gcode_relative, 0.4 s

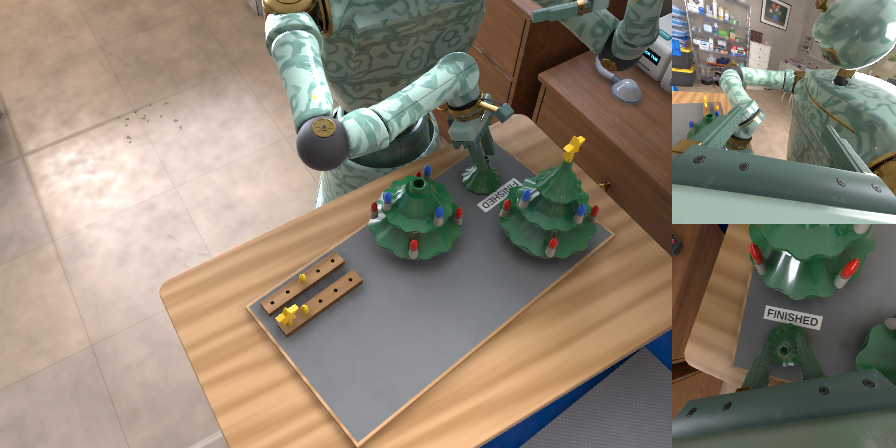R 420 45 83, 30 27 -92, 66 -75 0, 34. L 322 142 377, -29 -94 -16, -96 29 3, 110. Base. Camera 1138 -502 1115, -54 17 -82, 36 93 -5

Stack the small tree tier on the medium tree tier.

T1 G91 G1 X-0.3 Y0.1 Z-2.1 A0.0 B0.0 C0.0 S0.3
